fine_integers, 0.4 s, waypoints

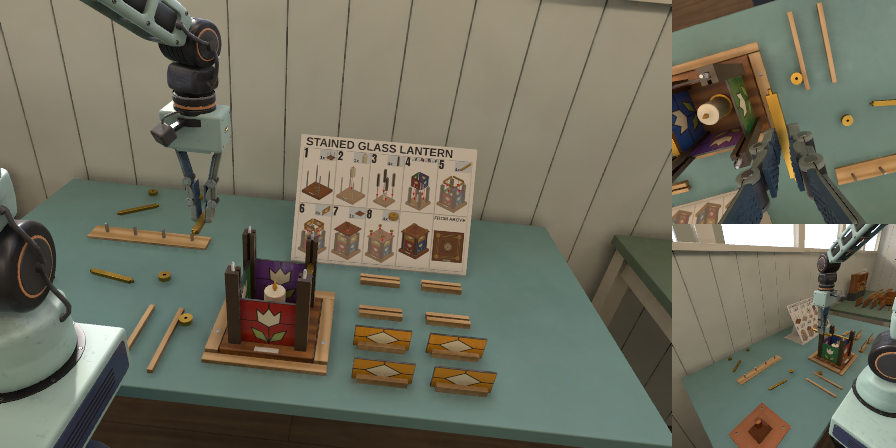R 324 -150 241, 1 0 -100, 0 100 0, 11. Base. Camera -375 -400 657, 86 2 -51, 7 -99 8
32395,-15021,24107,11,31285,55,1123,0,0,0

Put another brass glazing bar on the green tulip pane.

30044,-22136,22093,37,31281,27,0,-1,-5,0
